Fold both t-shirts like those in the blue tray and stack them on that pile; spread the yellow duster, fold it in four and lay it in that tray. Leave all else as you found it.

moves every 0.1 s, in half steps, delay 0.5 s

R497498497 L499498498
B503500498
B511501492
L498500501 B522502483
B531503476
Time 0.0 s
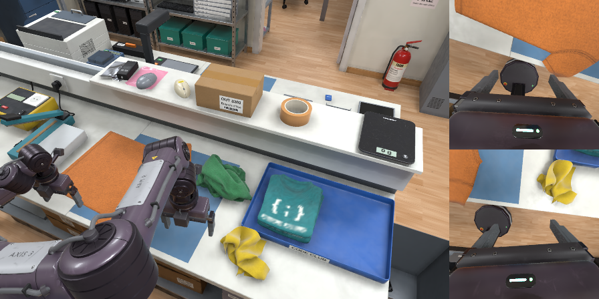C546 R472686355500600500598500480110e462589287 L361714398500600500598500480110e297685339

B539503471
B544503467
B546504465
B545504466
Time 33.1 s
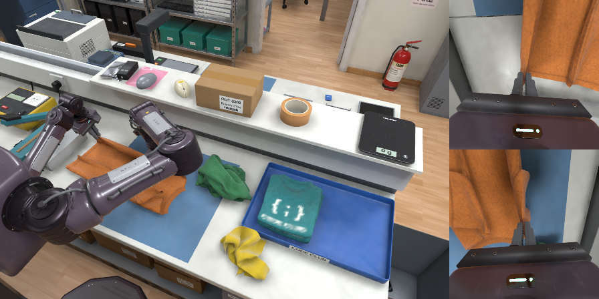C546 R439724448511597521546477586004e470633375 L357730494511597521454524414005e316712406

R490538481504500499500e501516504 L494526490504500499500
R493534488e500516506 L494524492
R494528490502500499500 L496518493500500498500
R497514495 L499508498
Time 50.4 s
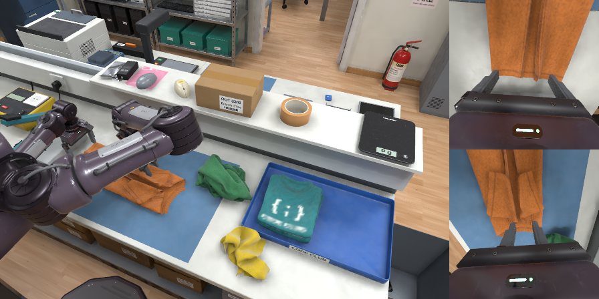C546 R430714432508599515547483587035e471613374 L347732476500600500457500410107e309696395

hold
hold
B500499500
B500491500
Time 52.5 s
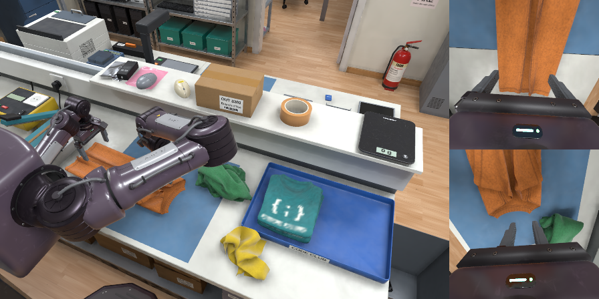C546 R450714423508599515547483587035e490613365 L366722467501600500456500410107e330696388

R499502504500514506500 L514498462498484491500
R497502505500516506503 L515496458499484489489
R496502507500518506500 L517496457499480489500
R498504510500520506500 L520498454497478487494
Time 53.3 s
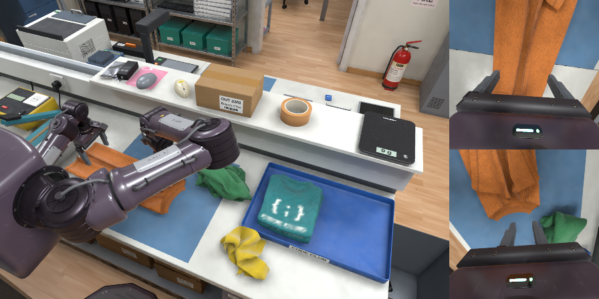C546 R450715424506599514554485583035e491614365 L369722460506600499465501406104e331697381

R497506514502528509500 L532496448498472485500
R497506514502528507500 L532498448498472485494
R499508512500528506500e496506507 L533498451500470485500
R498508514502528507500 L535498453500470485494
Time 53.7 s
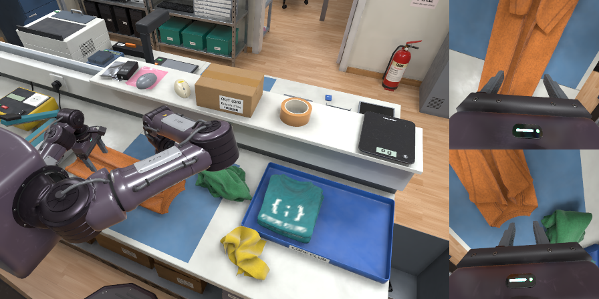C546 R450716427503599514567488573038e491617365 L375721450516599500482503402085e331697370

R498508514502528507500 L536498456501470488500
R497510512500528506500 L538496458501472488495
R497510512500528506500 L536496464501472488500
R499508512501526504500 L537498468501472488496
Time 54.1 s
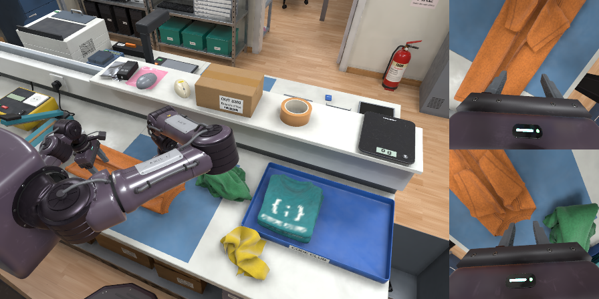C546 R450718430499599515583492555038e491620366 L383721438528596504506502400073e329696358

R499510512501526504500 L538498473502474490500
R499510512501526504500 L541500476502474492496
R499512512501528502500 L545506477502474492500
R499516510501530502500 L551510478502472492495
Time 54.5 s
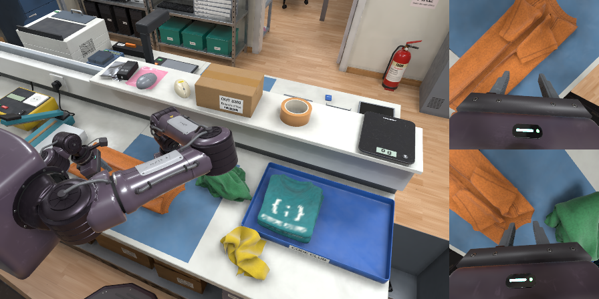C546 R450720433497599516592496538038e490622367 L390721429534593511526502404062e319695353

R499518510502530500500e490512514 L555514477504470493500
R501520511500530500500e487508519 L558518476506470493497
R501520511500532500500e484514521 L558522476506470493500
R501520511500532500500 L558524476503470495496
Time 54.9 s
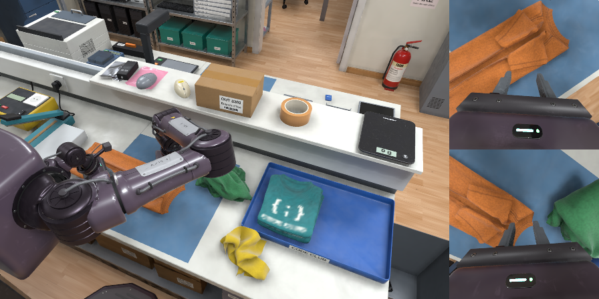C546 R450722436497599517598500518038e489625368 L399720423538590520546501411054e307696363

R502520509500530498500 L558524476505472495500
R500518506500528498500 L554524477505474495500
R500516506500526498500 L548522481505476495500
R498514508500522500500 L544520482503478495496
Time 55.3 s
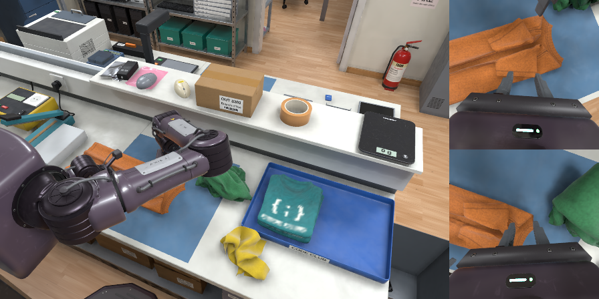C546 R450727439500598518600501493038e488627371 L412724418536587533567500426046e307694393

R499514506500518500500 L535514486503484497500
R499510504500514498500 L525510490502488499500
R498504501500508498500 L512504495
hold
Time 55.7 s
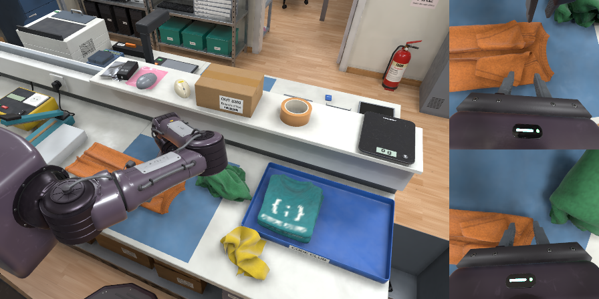C546 R451731441504598517596501472038e485631374 L423729414531585543580501440042e327688409

L496498499500500500500
hold
hold
R499502498 L499502498
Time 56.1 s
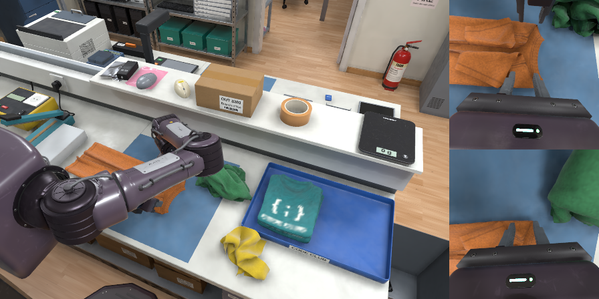C546 R451735443508598516590500456038e482634376 L433734411526582551589500454038e340687409

R499506498500500502500 L499506498502500500500
R499508498 L499508498
R498510500501500502500 L499510498501500502500
R496512499501500502500 L499512498501500504500
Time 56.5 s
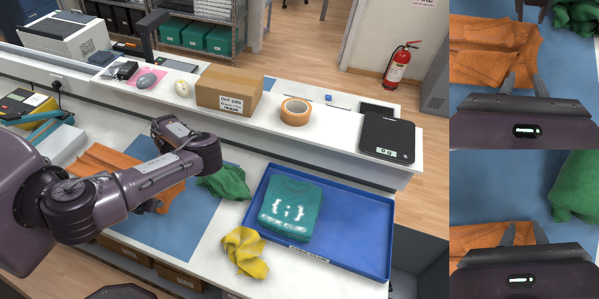C546 R451735443508598516589500455038e482635376 L434734411526582551589500455038e341686408

R498512500501500504500 L499512496501500502500
R496510499 L500512498501500502500
R497510497501500502500 L499510498501500502500
R496508499501500502500 L499508498
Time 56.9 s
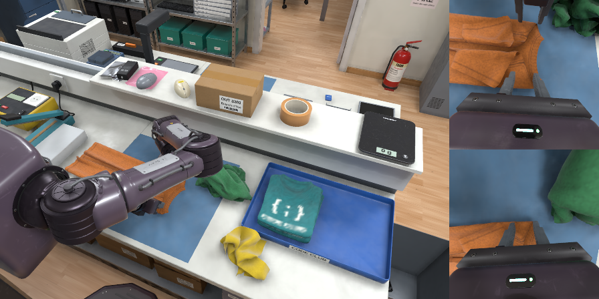C546 R452737443507599516589501455038e482635376 L434736411525582552589501455038e341687408

R498506500 L498506500502500500500
R498502500502500500500 L498502500
hold
hold
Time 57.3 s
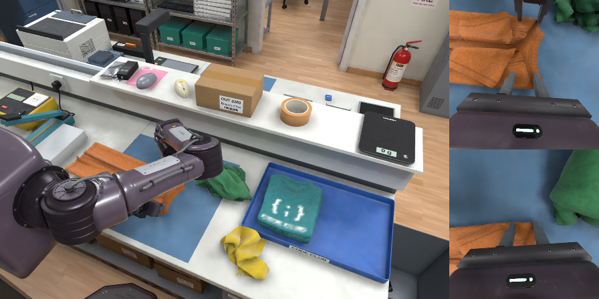C546 R451740443504599516589503455038e482637375 L435739411523582552589504455038e343687406

hold
R496500499500500500490 L496502501500500500490
R494500500500500500490 L494502500500500500490
R491500502500500500490 L491500502500500500490
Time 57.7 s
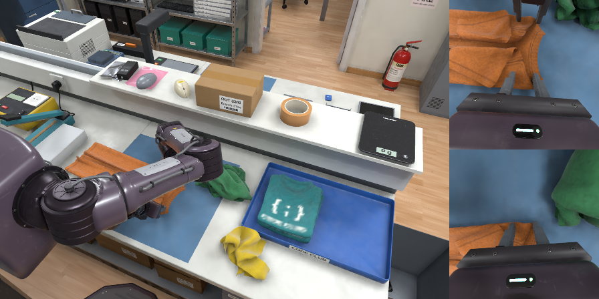C546 R451741443503598517589505455038e483638375 L435740411522582553589505455038e343688405

R491500502 L491500504
R491500502500500500490 L491502504500500502490
R494500500500500500490 L491502502500500502490
R494500500500500500490 L491500502500500500490
R494500500500500500491 L491500502500500500490
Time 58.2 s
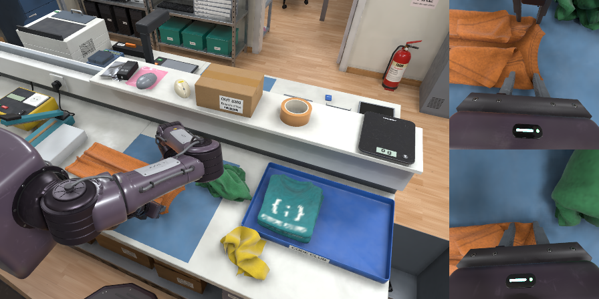C546 R451741443503598518589505455038e483638375 L435740411523581553589505455038e343688405

R494500500 L491502502500500500491
R493500502500500500495 L491502504500498500491
R493500502500500500495 L491500502500500500495
R493500502 L491502502500500500495
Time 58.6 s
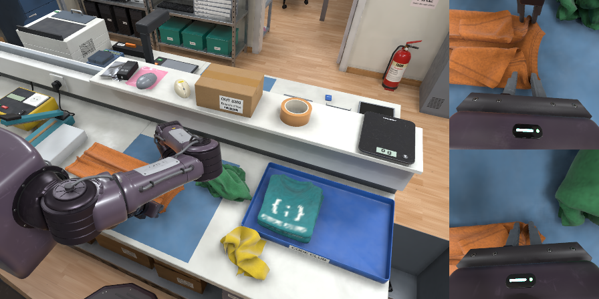C546 R450741444503598518589505455018e482638375 L434740411522582553589505455028e342688406

Re493494511
hold
R498500500
hold
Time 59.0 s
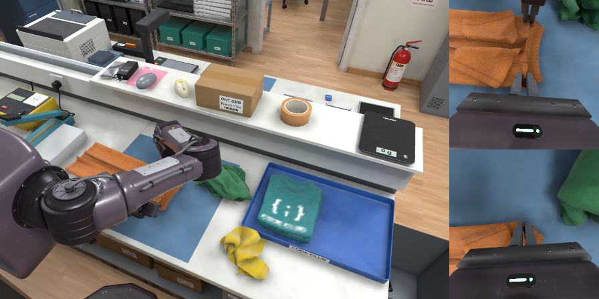C546 R449741444503598518589506455005e482639376 L432740412522581554589505455009e341688406

hold
hold
hold
R496490501499500498500 L493490502
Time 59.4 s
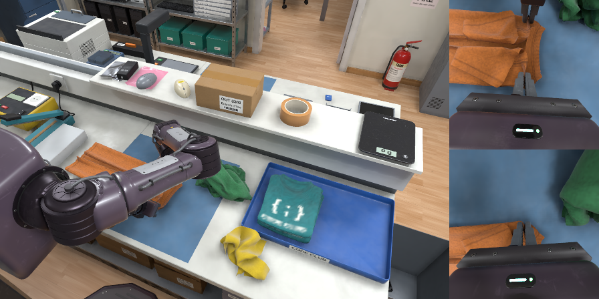C546 R448741444503598518589506455005e481638377 L432740412523581554589505455003e341688407

R493478502497500495500 L489478501499500498500
R488466505498500493500 L489468503497500495500
R484460504498500493500 L486462505497500495500
R480458507498500493500 L482460506498500493500
R477460511496500493500 L478460507496500493500
R472460513496500493500 L470460513496500493500
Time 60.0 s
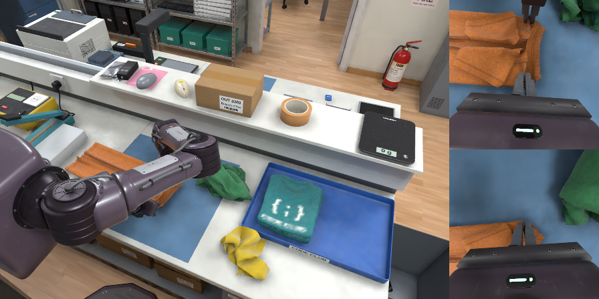C546 R448740445503599517589505455005e481637377 L431739413523581553589504455003e341687408

R464460518496500493500 L463458517498500493500
R461464517496500493500 L461462517498500493500
R461466517498500491500 L463466517496498493500
R463468515498500493500 L463470515498498493500
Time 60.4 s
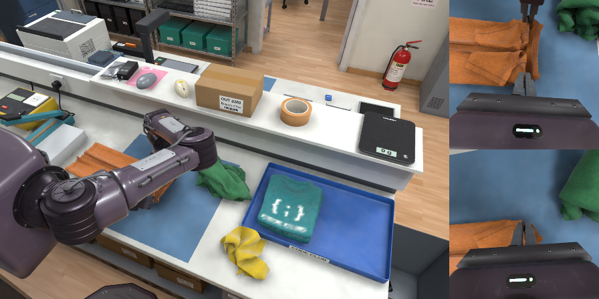C546 R445732446508599515589499455005e479634380 L428731414527582551589499455003e338685413

R463470515498500493500 L461472515497500495500
R463472515498500493500e450482533 L463472515497500495500
R465476516497500495500e451474531 L465476514499500496500e459506490
R472482511497500495500e459478524 L472480511499500496500e466508487
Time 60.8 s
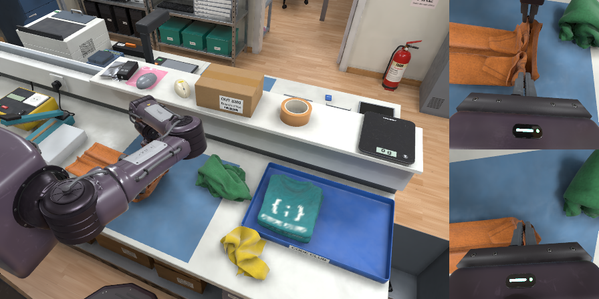C546 R437724450513598512589493455005e472631387 L421723418531581549589493455003e330681420

R482486508e467484516 L480486507e469510484
R491492504 L489492501500500498500e481508487
R498496500
hold
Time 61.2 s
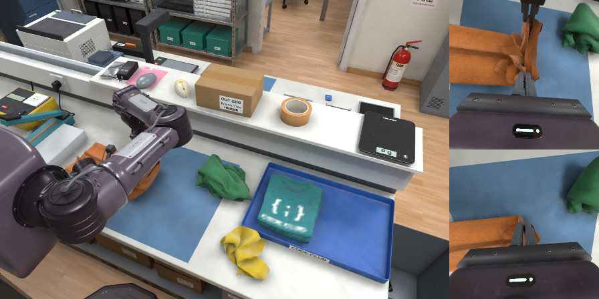C546 R430718454518598510589488456005e463627394 L414717421534581547589488456003e319681421

hold
hold
hold
L500498494
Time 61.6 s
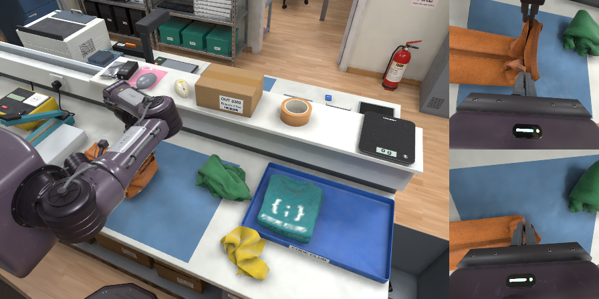C546 R426715456520598509589486456005e456623397 L409714424536581546588486455003e313681420

R501500494 L502498492
hold
hold
R500498498
hold
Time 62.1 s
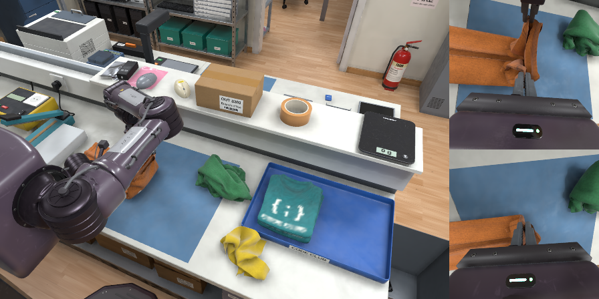C546 R426715456520598509589486456005e456623397 L409714424536581546588486455003e313681420

hold
hold
B500502500
B500510500
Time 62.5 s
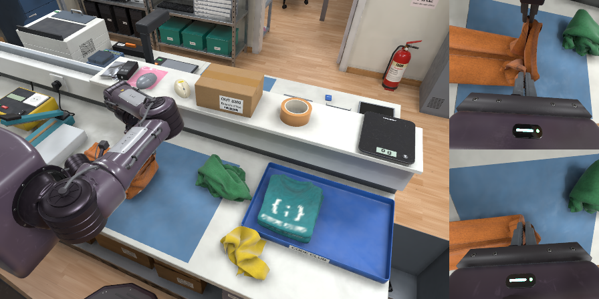C546 R426715456520598509589486456005e457624397 L410715423536581547588486455003e313681420

B501522499
L492496498 B501533499
B502543499
B502551500
B502555499
B502556499
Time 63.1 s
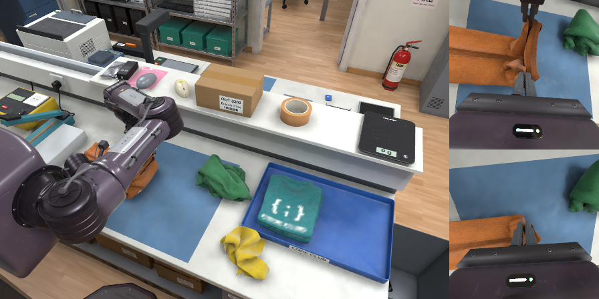C546 R425715456520598509589486456005e455624397 L409715424536581547588486455003e312681421

B502555499
B502551499
B501544499
B501535500
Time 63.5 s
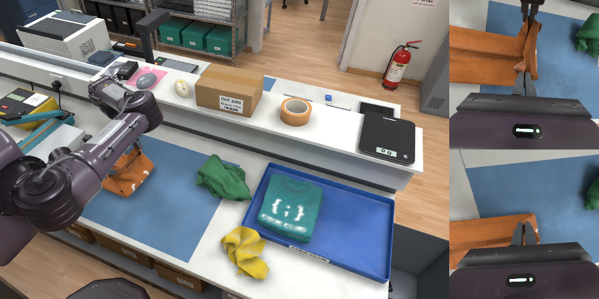C546 R409715464520598509588486456005e439624405 L392714432536581546588486455003e295681429

B501525500
B501514499
hold
hold
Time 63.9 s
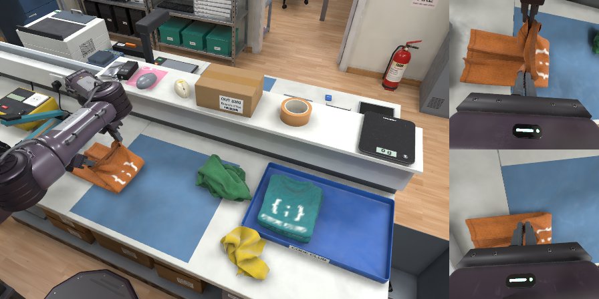C546 R390715473520598509588486455005e418624415 L373714441537581546588486455003e274681440

hold
hold
hold
hold
